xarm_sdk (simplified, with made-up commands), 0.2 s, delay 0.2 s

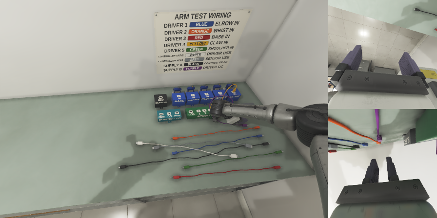R 540 -492 897, -17 -87 -47, 98 -19 0, 23. L 311 366 1218, 0 0 -100, 0 -100 0, 94. Base. Head -10 52. Camera 234 -13 1470, 61 -11 -79, -17 -98 0
right.set_servo_cartesian([540.4, -492.3, 896.9, 180.0, 62.0, 78.9])
right.set_gripper_position(204)
left.set_servo_cartesian([310.7, 365.5, 1218.2, 180.0, 0.0, 0.0])
left.set_gripper_position(850)
base.move(0.0, 0.0, 0.0)
head.move(-10.0, 51.9)

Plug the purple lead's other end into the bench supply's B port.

right.set_servo_cartesian([533.1, -528.0, 876.6, 180.1, 62.0, 76.6])
left.set_servo_cartesian([310.5, 365.5, 1217.9, 180.0, 0.0, 0.0])
head.move(-9.9, 51.9)
